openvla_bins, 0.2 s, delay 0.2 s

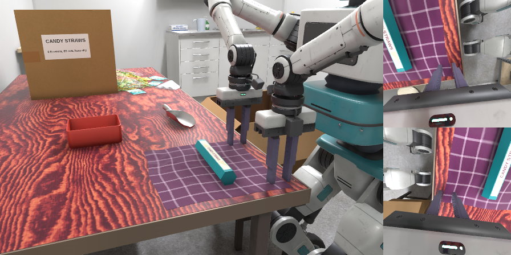R 140 39 948, 0 94 35, -96 10 -27, 32. L 211 118 738, 0 93 35, 96 -10 27, 32. Camera 385, -1 -94 -35

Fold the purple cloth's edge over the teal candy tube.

124 128 127 129 128 128 11 125 128 127 128 129 129 1
